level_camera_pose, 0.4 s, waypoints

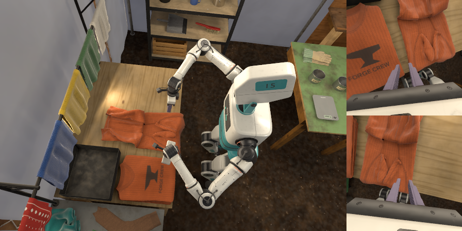R 47 1362 748, -8 99 -10, 3 10 99, 28. L 36 1388 437, -5 97 24, 25 -22 94, 31. Base. Camera 2304, 5 89 45, 100 -6 0
R512841437492599490503510599028 L509847359495597524525478594031 B500500500

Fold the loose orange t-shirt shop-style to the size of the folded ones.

R518855416498600496532504595028
